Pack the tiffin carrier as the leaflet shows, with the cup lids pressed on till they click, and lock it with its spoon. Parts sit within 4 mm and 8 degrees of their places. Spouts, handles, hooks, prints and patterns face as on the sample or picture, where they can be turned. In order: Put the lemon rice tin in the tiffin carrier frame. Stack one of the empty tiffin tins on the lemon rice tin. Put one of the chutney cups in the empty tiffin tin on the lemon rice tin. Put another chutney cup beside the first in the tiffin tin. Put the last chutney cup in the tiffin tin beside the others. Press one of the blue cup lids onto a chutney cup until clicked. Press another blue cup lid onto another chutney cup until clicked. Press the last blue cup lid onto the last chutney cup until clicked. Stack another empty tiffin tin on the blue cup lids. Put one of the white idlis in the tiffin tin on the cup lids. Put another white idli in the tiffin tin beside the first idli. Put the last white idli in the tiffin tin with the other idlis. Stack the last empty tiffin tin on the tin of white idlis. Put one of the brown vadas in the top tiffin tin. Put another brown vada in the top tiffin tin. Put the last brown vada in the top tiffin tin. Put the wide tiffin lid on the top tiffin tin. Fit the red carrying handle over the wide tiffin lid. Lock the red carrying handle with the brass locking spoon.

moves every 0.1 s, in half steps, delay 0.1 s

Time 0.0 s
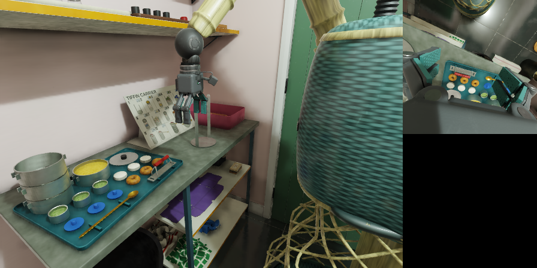C521 R494555424500600500456500410112e573415459

hold
B500500502
B500500507
B500500514
B500500520
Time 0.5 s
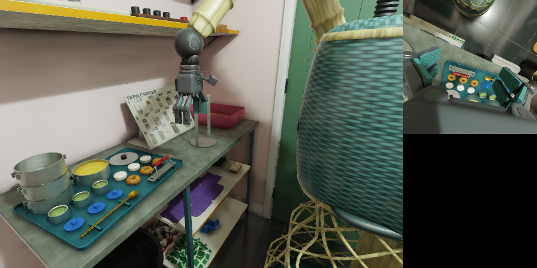C521 R493555421500600500458500409112e572415458

R500500497 B500500527
B500500534
B500500540
R499500499 B500500545
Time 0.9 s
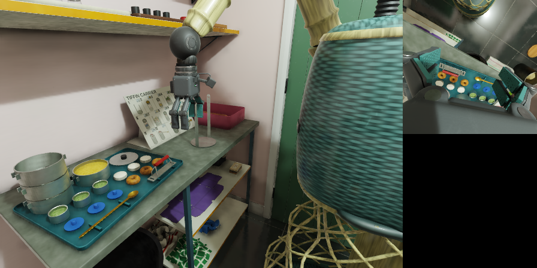C521 R490555408500600500467500406112e565415452

B500500551
B500500556
B500500561
R500500497 B500500566
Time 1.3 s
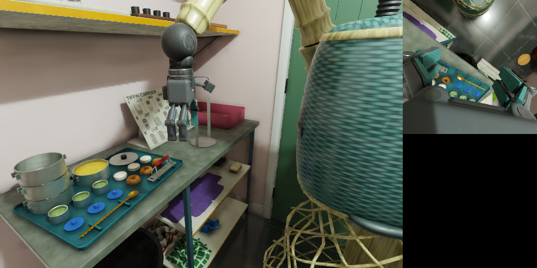C521 R489555381500600500486500401112e555415441

B500500570
B500500573
B500500575
B500500578
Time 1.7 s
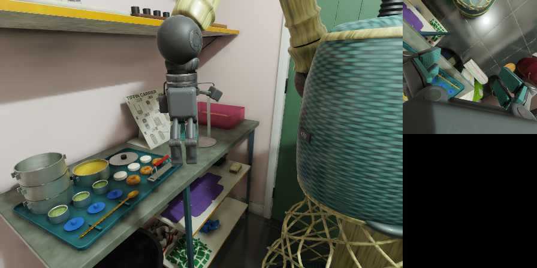C521 R494555354500600500506500400112e545415425

B500500580
B500500582
B500500583
B500500583
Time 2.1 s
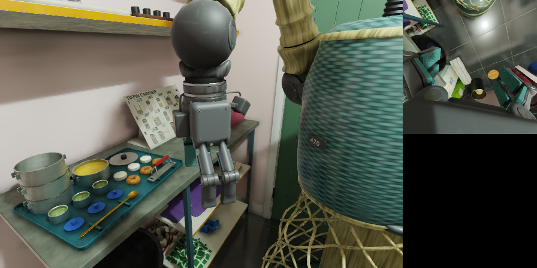C521 R507555323500600500531500405112e539415404

B500500582
B500500581
B500500580
B500500579
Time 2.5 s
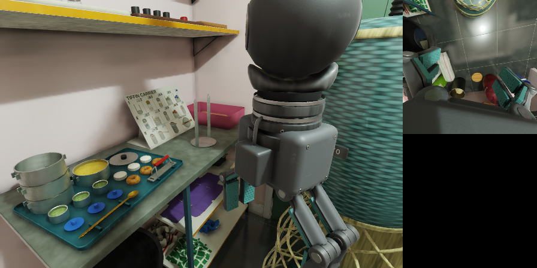C521 R527555296500600500554501416112e538415382

B500500576
B500500573
B500500569
B500500565
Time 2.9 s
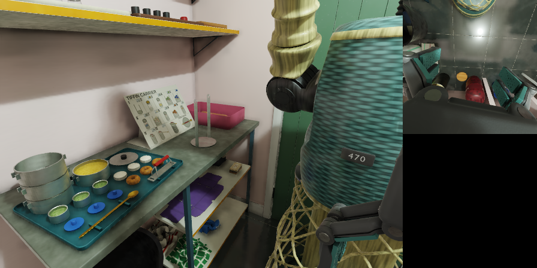C521 R551555276500600500571501430112e542415363

B500500561
B500500556
B500500550
B500500545
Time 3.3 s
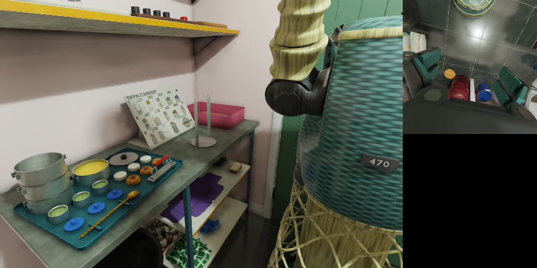C521 R572555265500600500583501444112e548415349

R499498501 B500500539
B500500533
R499500501 B500500527
B500500520
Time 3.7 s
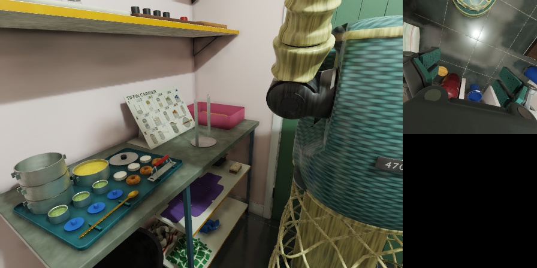C521 R585555261500600500588501453112e553415342

B500500513
R499500501 B500500507
hold
hold
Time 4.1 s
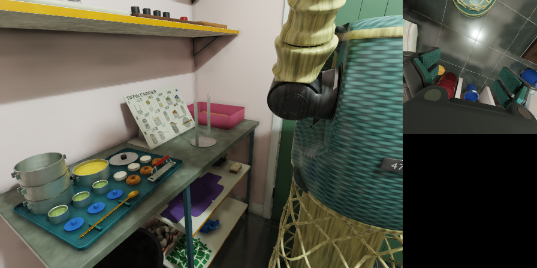C521 R588555260500600500589500455112e554415340

hold
B504500500
B514500500
B528500500
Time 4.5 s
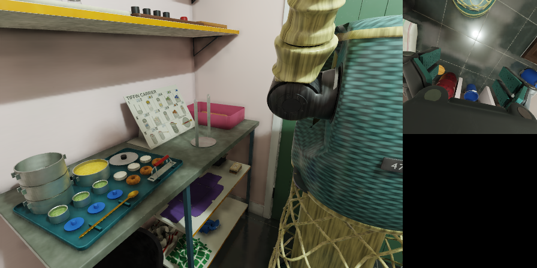C521 R587555258499600500589500455112e552415337

B541500500
B550500500
B556500500
B558500501
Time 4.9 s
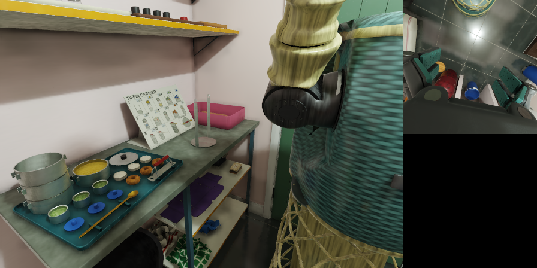C521 R578555239500600500589500455112e543415318

B557500501
B553500500
B544500500
B533500500
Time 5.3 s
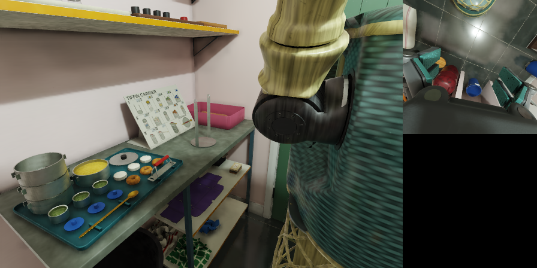C521 R567556216500600500589500455112e533415298

B520500500
B507500499
B500500495
B499500489
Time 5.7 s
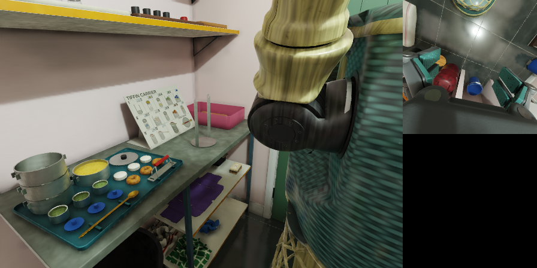C521 R565555214500600500589500455112e530415294

B500500482
B500500475
R499500501 B499500468
R500498503 B499500462
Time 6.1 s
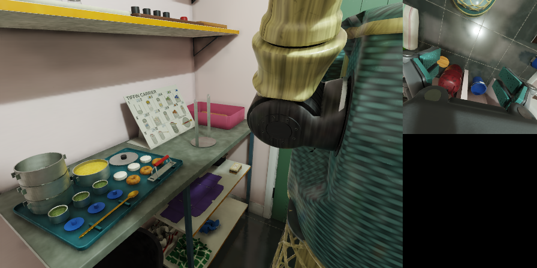C521 R553555218500600500585500447112e527415299

B500500457
B500500451
B500500446
R500498503 B500500441
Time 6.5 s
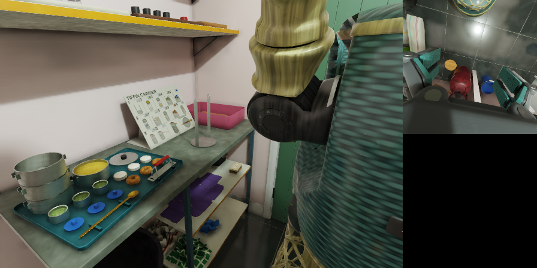C521 R534555226500600500575500434112e521415311

B500500436
R499500501 B500500432
B500500428
B500500425
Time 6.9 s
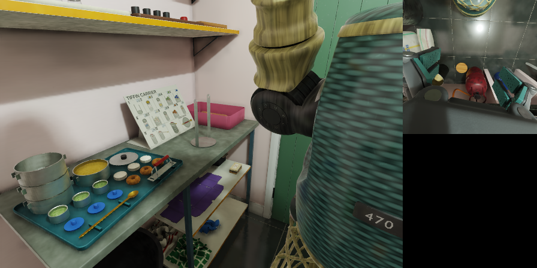C521 R513555241500600500562500421112e516415328

B500500423
B500500421
B500500419
B500500418
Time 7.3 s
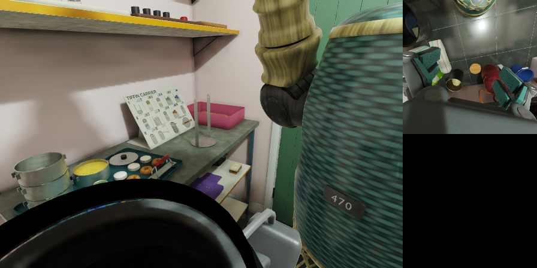C521 R491555265500600500541500409112e515415349

B500500417
B500500417
B500500418
B500500419
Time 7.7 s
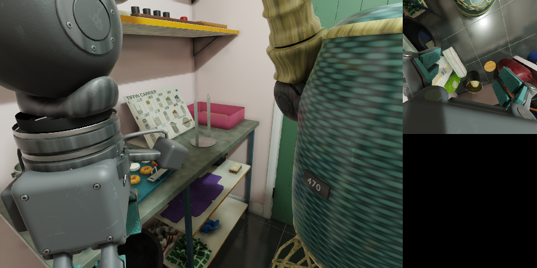C521 R475555296500600500516500401112e519415371

B500500421
B500500423
B500500426
B500500429
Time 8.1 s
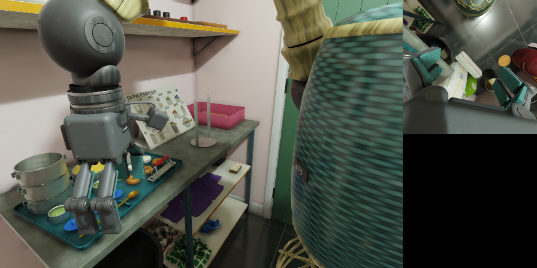C521 R467555327500600500493500400112e528415389

B500500433
B500500437
B500500442
B500500446
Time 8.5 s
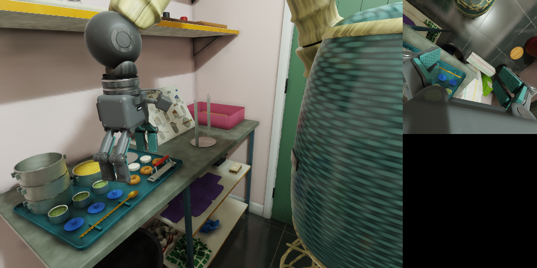C521 R467555354500600500473500404112e538415403

B500500452
R500500497 B500500458
B500500463
B500500469
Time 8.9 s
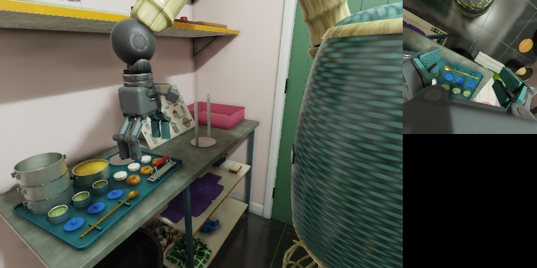C521 R469555371500600500460500408112e547415410

B500500476
B500500483
R499500496 B500500490
B500500496
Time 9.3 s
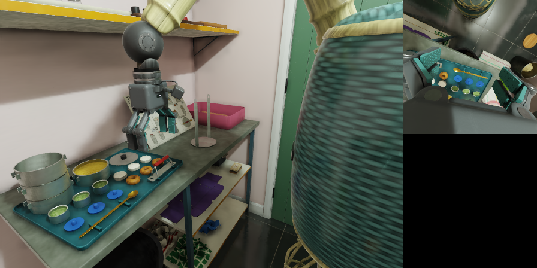C521 R471555379500600500455500411112e551415413

R499500499
hold
hold
hold
R486510511500490500460
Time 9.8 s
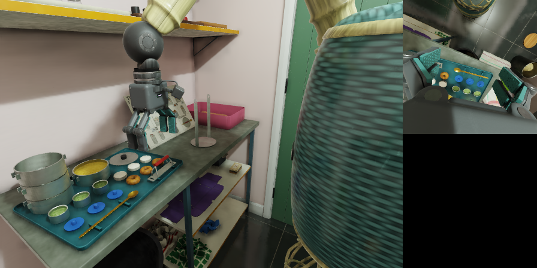C521 R471555379500600500455500411112e551415413

R470520523500478500460
R449534540500466500460
R434544552500456500460
R426548556500450500461
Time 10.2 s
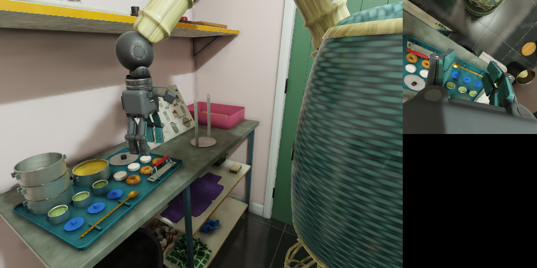C521 R460562386501600500478500402054e540423423

R425548558501448501500e436566575
R425548558500448503500
R425548558500450503500
R425548558501450501500
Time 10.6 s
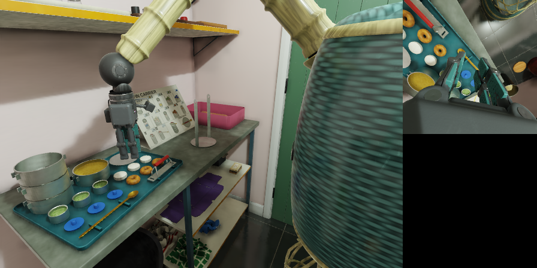C521 R443573399500600500518500402030e526438439

R424548556501448501500
R425548555500448503500
R425548558500448503500e459584558
R425548558501448501500e460588554
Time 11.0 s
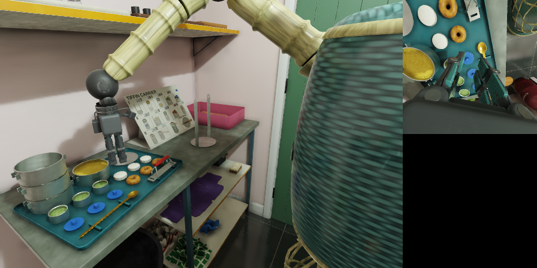C521 R427584411500600500555500416030e515457452

R425550558501448501500
R426548556500448503500
R429544553500452503500
R444536542501462501500
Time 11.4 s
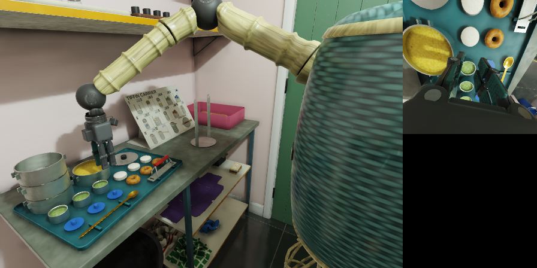C521 R410595424501600500582499443030e507476460

R461524529501474501500
R480510514500486503500
hold
hold
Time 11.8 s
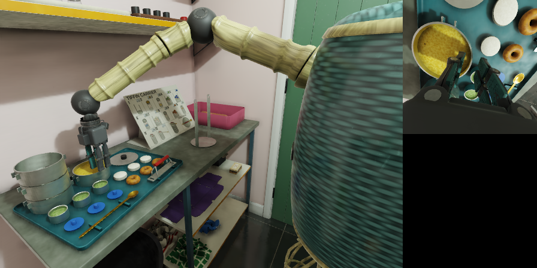C521 R405598427500600500589500454030e505482461

hold
hold
hold
R500512497
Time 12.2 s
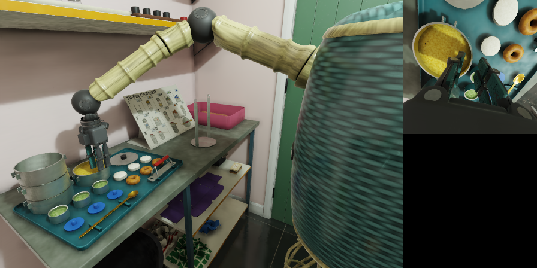C521 R405598427500600500589500454030e505482461

R499524496e492518500
R499528499e492520500
R500526500e493514498
R501516499e494510500
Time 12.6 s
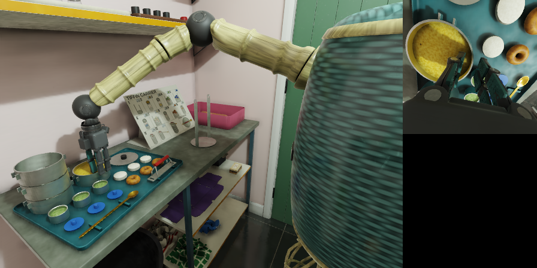C521 R405604427500600500589500454030e503486461

Re497504500
hold
R500500500500500500470
hold
hold
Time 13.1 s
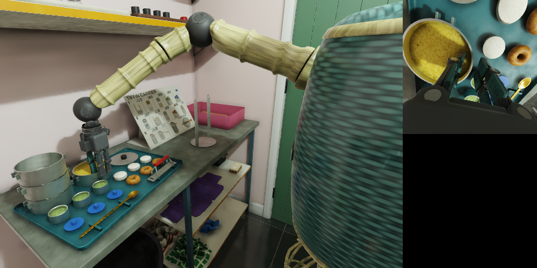C521 R405604427500600500589500454027e503486461

hold
hold
hold
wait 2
R500482500
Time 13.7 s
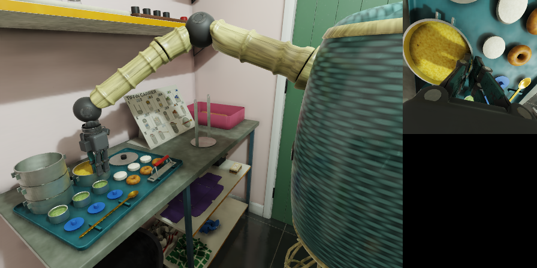C521 R405604427500600500589500454007e503486461

R507464504
R528450523501500501500
R553448544503500503500e554448542
R568454560501502504500e566448555
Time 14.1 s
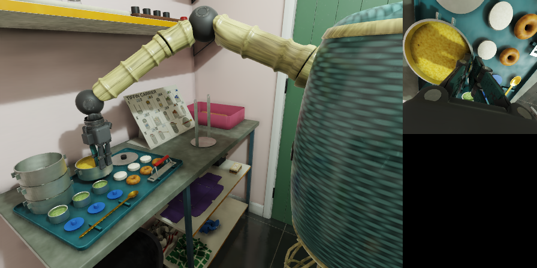C521 R411596432500600501589501454007e510478466

R576466568501502504500e571450557
R577472570503502503500e574454554
R576470571503502503500e576458551
R575466573503502503500e579460549
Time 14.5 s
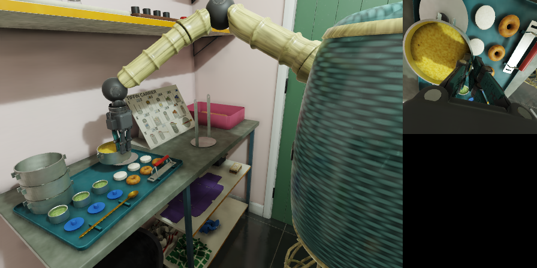C521 R427589448497600502588503452007e526468479

R573464574503502503500e581462547
R569462575503502503500e584466545
R566460575504502504500e587468542
R567458577504502504500
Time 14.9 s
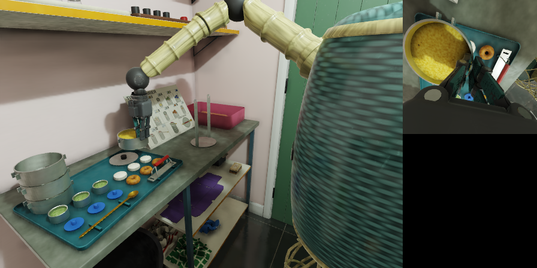C521 R442582465494600503587506451007e545461489

R569458575503502506500
R567458574503502506500
R566458575504502504500e594486535
R566458575504502504500e595492534
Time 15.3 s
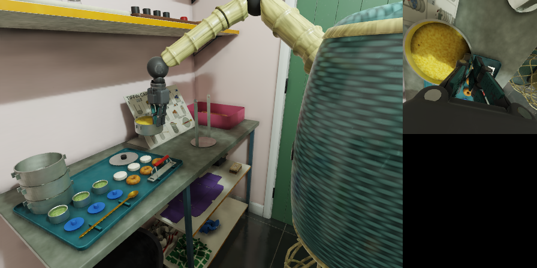C521 R457573482491599505586510450007e565456498

R566458575504500504500e597492529
R566458575504502504500e597496527
R567458574504502504500e597500524
R567458574504502504500e600504521
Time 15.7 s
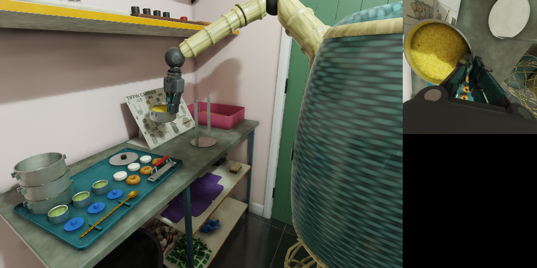C521 R474564501487599507585514449007e587456505

R569456572504502504500e600508518
R573454563504500504500e604510514
R581450550504500504500e609512510
R585446532504500504500e614512504
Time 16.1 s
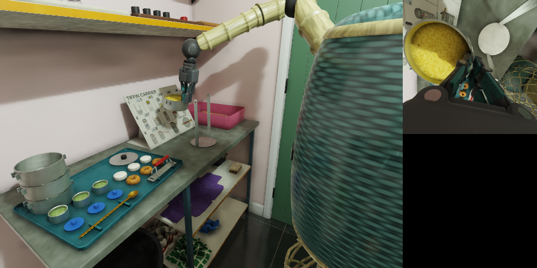C521 R488555513485599508584517449007e611459509

R583444515e610514500
R568454502504498502500
R545468495
R521482496
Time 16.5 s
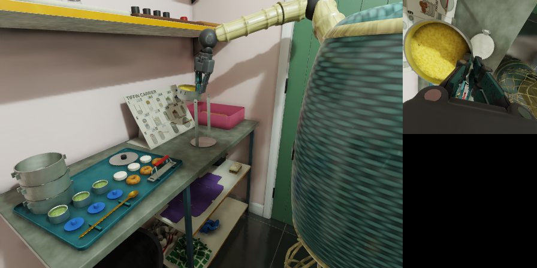C521 R503546515483598510584520450007e630462509

R506492497501500501500
R500496500
hold
hold
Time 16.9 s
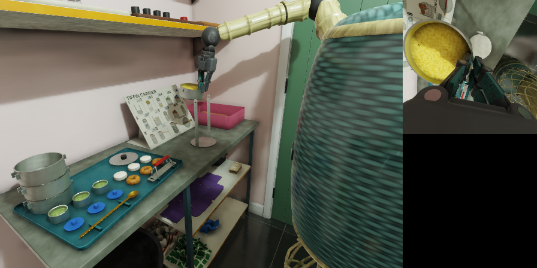C521 R504546515483598510584520450007e631462509

hold
R499494496
hold
hold
hold
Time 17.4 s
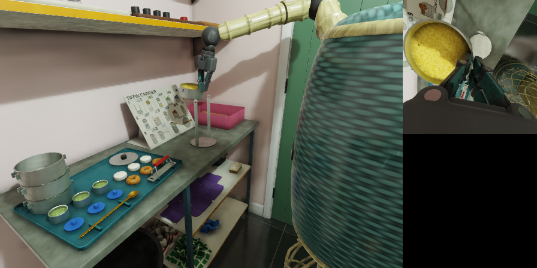C521 R504546515483598510584520450007e631462509

R512502492493500490500
R523508484488502478500
R532506475489502480500
R540502470493500490500e516506499
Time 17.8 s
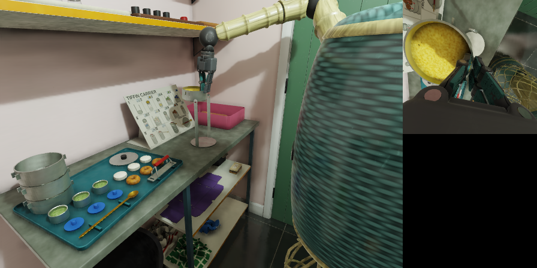C521 R509547512495600503585506448007e628460508

R543500473497500497500e535516502
R536498480e533512499
R516498488e518506499
R503498494e503502500
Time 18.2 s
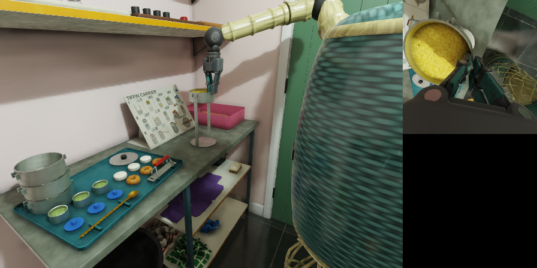C521 R516548508497600501585504448007e634462509

R500506497500500500500e496502501
R500516497500500500500e494504503
R499520499500500500500e490506504
R499518499500500500500e491506505
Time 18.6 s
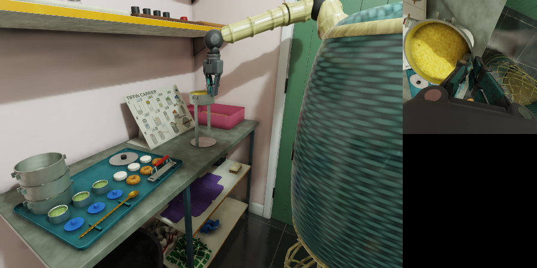C521 R516551508498600501585502448007e633463509

R500508497500500500500e497504503
R501502499
hold
hold
